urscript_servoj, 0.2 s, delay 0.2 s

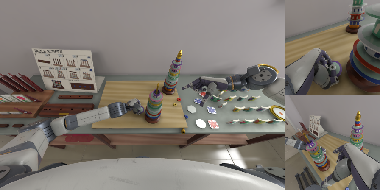R joints 22 86 -26 118 133 -51 0, 405 -237 241, -36 66 -66, 88 47 -1, 70, tips 15 -12 123, 16 101 125, 6 43 74, -10 40 66, -21 39 60. L joints 39 40 -74 118 19 -55 86, 453 18 13, -4 -47 -88, -100 9 0, 9, tips 18 -29 106, 18 -63 108, 7 -43 70, -10 -40 62, -21 -40 56. Torso joints 674. Base. Head 0 52. Camera 125 0 599, 62 0 -79, 0 -100 0
servoj([0.3835, 1.4984, -0.4523, 2.0567, 2.3253, -0.8918, 0.0042]) # right
rq_move(70) # right
set_thumb([0.015, -0.012, 0.123]) # right
set_index([0.016, 0.101, 0.125]) # right
set_middle([0.006, 0.043, 0.074]) # right
set_ring([-0.010, 0.040, 0.066]) # right
set_little([-0.021, 0.039, 0.060]) # right
servoj([0.6806, 0.7068, -1.2846, 2.0649, 0.3237, -0.9571, 1.4928]) # left
rq_move(232) # left
set_thumb([0.018, -0.029, 0.106]) # left
set_index([0.018, -0.063, 0.108]) # left
set_middle([0.007, -0.043, 0.070]) # left
set_ring([-0.010, -0.040, 0.062]) # left
set_little([-0.021, -0.040, 0.056]) # left
set_torso([0.674])
set_base([0.000, 0.000, 0.0000])
set_head([0.0024, 0.9076])

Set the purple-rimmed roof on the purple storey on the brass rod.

servoj([0.3850, 1.4970, -0.4518, 2.0555, 2.3244, -0.8939, 0.0058]) # right
rq_move(69) # right
set_thumb([0.015, -0.013, 0.123]) # right
set_index([0.016, 0.105, 0.123]) # right
set_middle([0.006, 0.044, 0.074]) # right
set_little([-0.022, 0.039, 0.060]) # right
servoj([0.8032, 0.7103, -1.2588, 2.1251, 0.4815, -1.0365, 1.4463]) # left
rq_move(236) # left
set_thumb([0.018, -0.029, 0.105]) # left
set_index([0.019, -0.060, 0.106]) # left
set_middle([0.007, -0.043, 0.066]) # left
set_ring([-0.010, -0.040, 0.058]) # left
set_little([-0.021, -0.040, 0.054]) # left
set_base([0.000, 0.000, 0.0001])
set_head([0.0034, 0.9076])
